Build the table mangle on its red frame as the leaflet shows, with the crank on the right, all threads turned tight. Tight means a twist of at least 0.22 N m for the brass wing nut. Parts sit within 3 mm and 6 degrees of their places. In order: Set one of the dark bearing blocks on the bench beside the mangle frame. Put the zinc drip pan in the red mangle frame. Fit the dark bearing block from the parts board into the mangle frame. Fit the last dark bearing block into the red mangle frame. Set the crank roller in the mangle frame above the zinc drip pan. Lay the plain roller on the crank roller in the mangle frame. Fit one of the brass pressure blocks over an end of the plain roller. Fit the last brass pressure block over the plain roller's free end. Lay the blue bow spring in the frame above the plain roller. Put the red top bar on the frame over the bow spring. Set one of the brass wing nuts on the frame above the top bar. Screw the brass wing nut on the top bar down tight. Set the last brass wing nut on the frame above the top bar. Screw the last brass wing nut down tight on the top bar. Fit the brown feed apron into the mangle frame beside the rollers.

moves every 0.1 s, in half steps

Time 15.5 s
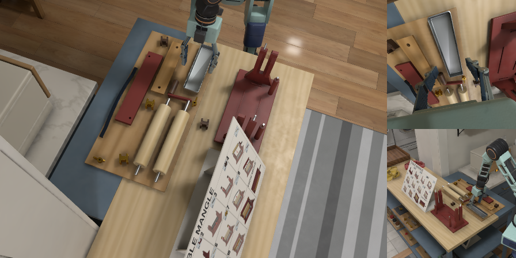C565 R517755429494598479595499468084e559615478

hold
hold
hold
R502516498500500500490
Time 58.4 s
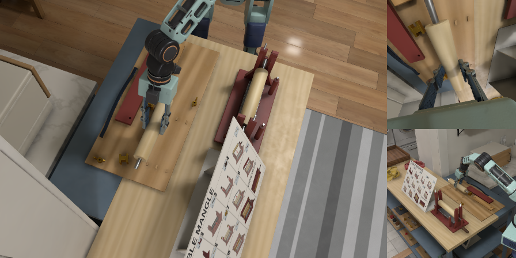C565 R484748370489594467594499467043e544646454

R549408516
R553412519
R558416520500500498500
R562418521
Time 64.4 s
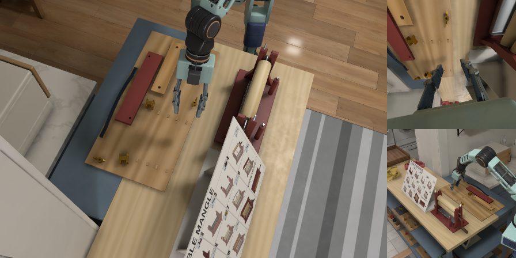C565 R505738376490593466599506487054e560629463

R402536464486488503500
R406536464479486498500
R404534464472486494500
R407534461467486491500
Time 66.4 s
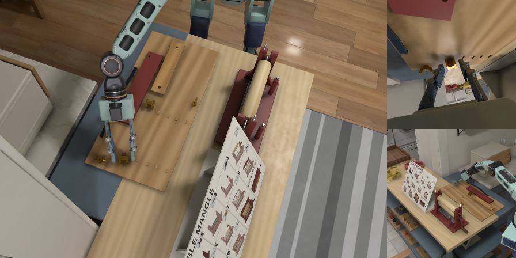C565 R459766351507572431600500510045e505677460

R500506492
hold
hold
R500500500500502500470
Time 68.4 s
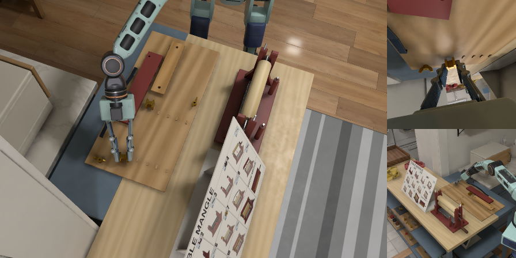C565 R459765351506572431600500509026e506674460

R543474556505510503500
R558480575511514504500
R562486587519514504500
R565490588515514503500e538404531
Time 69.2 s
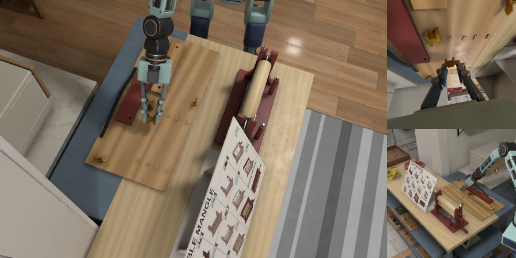C565 R481759381492578438599503490026e508637477

R524504525495502497500
R518498525494504499500
R516498525494504499500
R518500525494504499500
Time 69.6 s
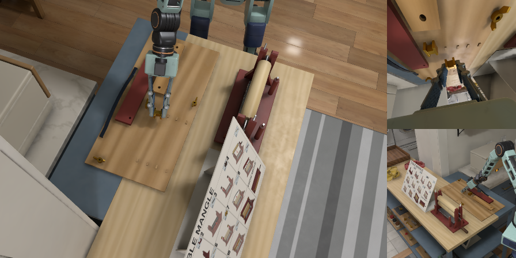C565 R485759386492575435599501489026e516633474

R532502544494506499500e553482482
R547506565494508499500e578480472
R542508558496508501500e572490472
R527512539e550502477
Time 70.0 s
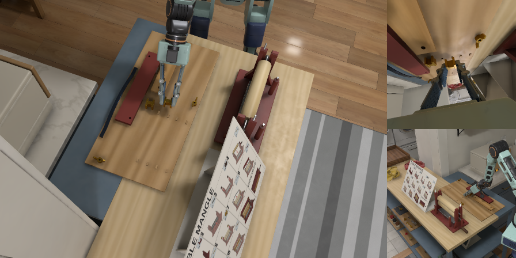C565 R494760398488572431599500483026e530629469

R513512520e525506484
hold
hold
hold
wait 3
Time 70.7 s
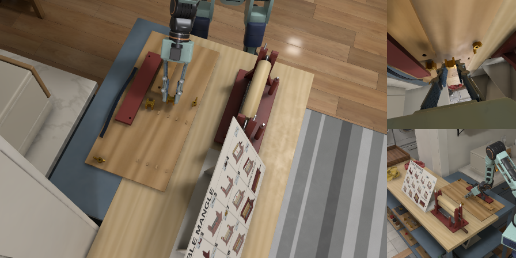C565 R495761401488572432599500483026e533630467

R502500502
hold
R502498500
hold
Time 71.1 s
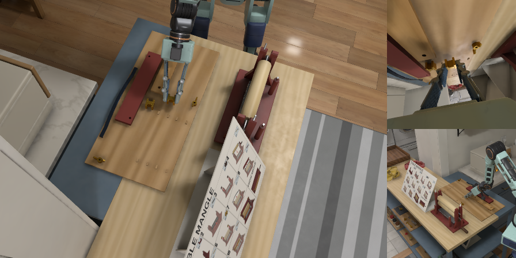C565 R496761401488572432599500483026e534630467

hold
R502510498498500500500
R503520495e512520479
R503522497e518522478
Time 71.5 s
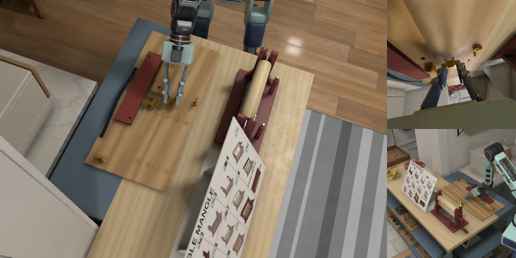C565 R496764400488572431599500483026e535632465

R503516497e516518482
R502510500500502500500e515512484
R500508500e513510487
Re508506492
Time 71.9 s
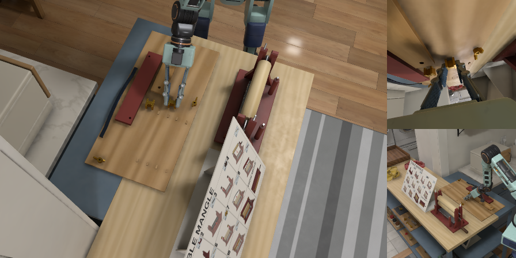C565 R497766400488572431598500482026e538635461

R500502500
hold
hold
R500502500500500500513
hold
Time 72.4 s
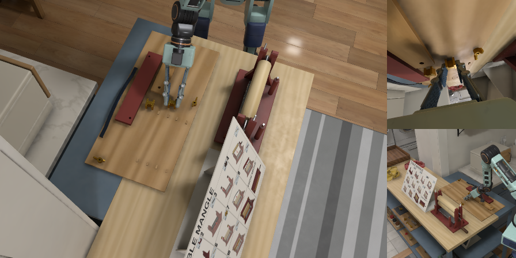C565 R497766400488572431598500482029e538636461

R500500500
hold
hold
hold
R500486500
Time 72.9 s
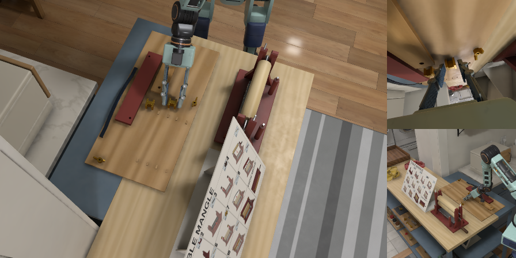C565 R497766400488572431598500482039e538636461

R500472500502500500503
R502466502510500498500
R504466501518498496504
R503472503523498495500
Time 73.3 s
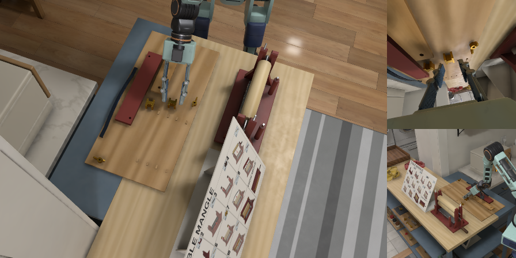C565 R497760400489577437599500483045e538628467

R503480505527500494505e447462559
R503482503525500494500e446474553
R498482500518500496500
R498488500512500499500e494494510
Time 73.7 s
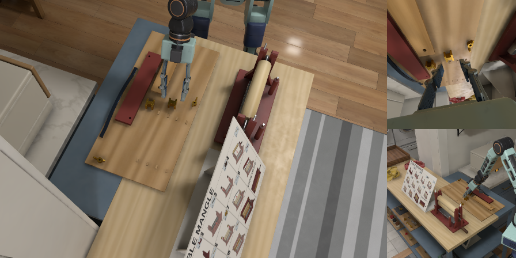C565 R497756401492586450598499483050e530622477

R498494500510500498500e522498489
R500492502512498497500e548502475
R503494505518498496503e564510465
R501494506524500497500
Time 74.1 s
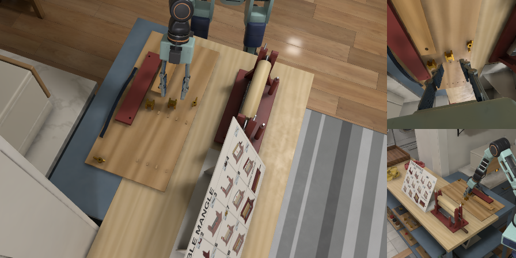C565 R497753401494591459599499483052e539623473

R499500504524502497503
R500504500518502498500
R500506500510500498500
R500504500504500499500
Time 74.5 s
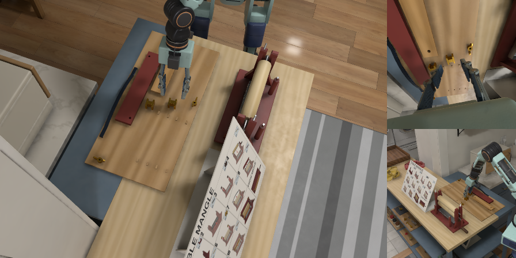C565 R497754402496596472598500483055e547627466

hold
hold
R499514496500500500490
R496530493500502500500
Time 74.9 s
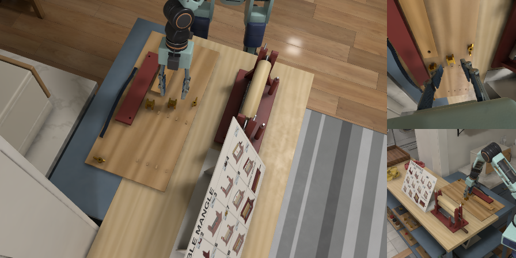C565 R497755402495596473598500483055e547628465

R496536491
R498532492
R500524492
R499518494
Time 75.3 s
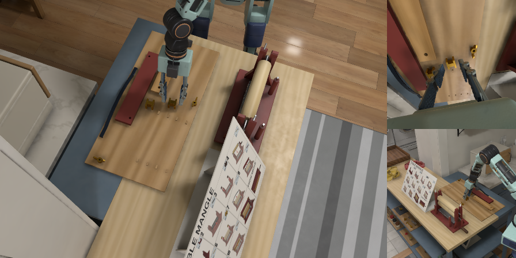C565 R496762400495596473598500482045e545633462

R498510498
hold
hold
R502500500500500500470
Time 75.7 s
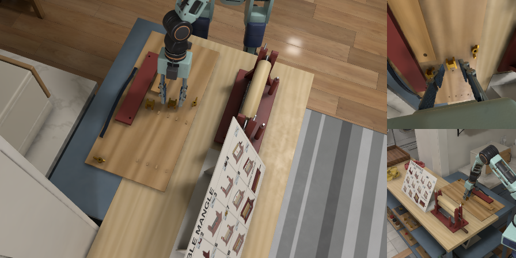C565 R496763399495596473598500482045e544633461

hold
R500500500
hold
hold
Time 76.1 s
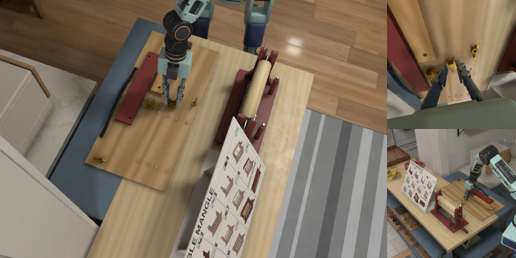C565 R496763399495596473598500482026e544633461

hold
hold
hold
R500484500
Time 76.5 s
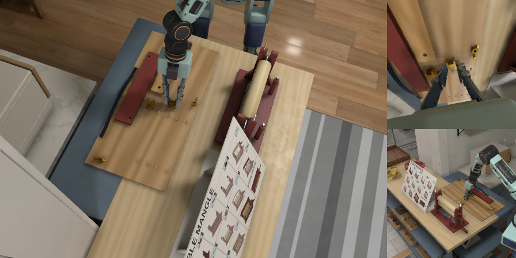C565 R496763399495596473598500482026e544633461

R500466500500498500500
R503448497502490502500
R509438494504482501500
R520434487504474501500
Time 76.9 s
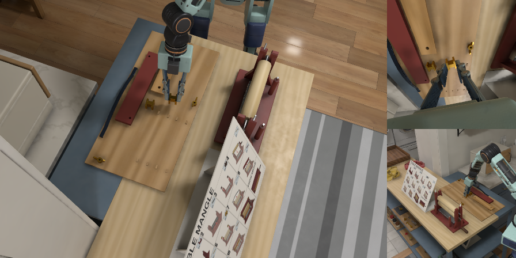C565 R497753399497596474599501489026e547629465

R527438482503466503500
R534442478503462505500
R539444473502462508500
R541448472498464509500
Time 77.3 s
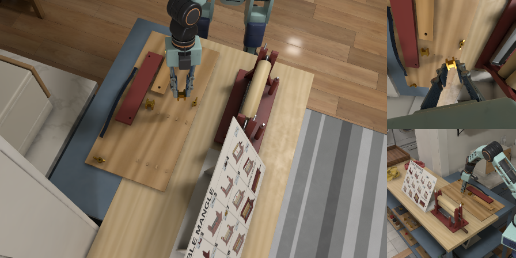C565 R504740394499597476599505516026e551624469

R543450472496464511500e528482516
R541450472497464513500
R545452472497464513500
R544454470498464511500
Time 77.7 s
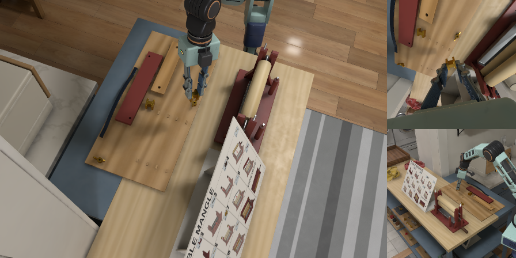C565 R514729388497596473590514542026e556620473

R546456469499464506500
R548456469500464502500
R546458469504464499500
R545462472507462494500
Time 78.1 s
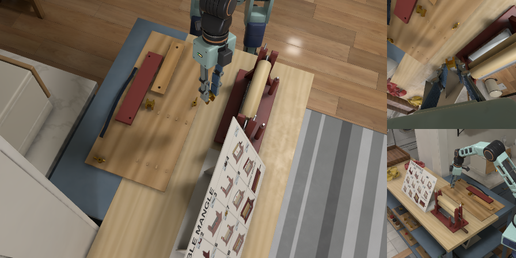C565 R524719381502597474574516565026e557619473

R546466469510464490500
R547468471510466488500
R547470471508466488500
R548472469505464487500
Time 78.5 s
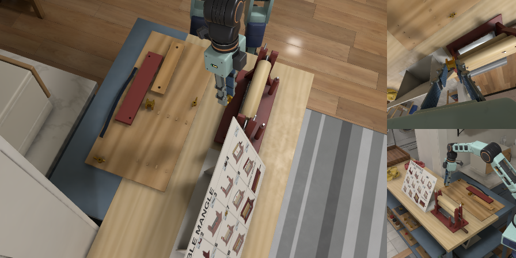C565 R534712375515598484555506584026e553626467

R550478468503464487500
R556492465502470489500
R556506465501478494500
R539522475
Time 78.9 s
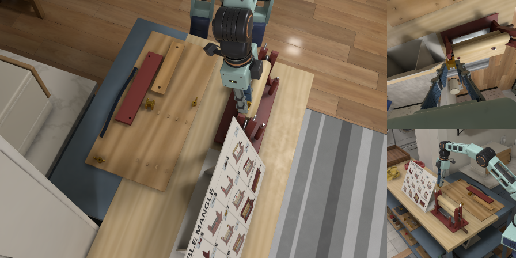C565 R546710367525597491534500594026e551636458

R518530488498498498500
R505520497
hold
hold
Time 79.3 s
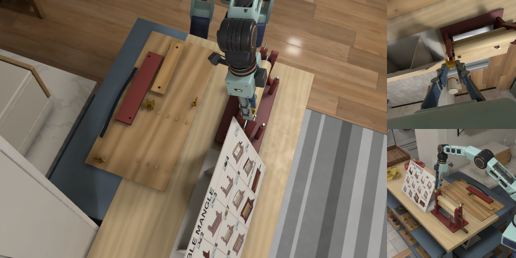C565 R549715366525596490533501594026e552638457

R502508500
R502518500502500500500
R502522500
R500522500e507506494
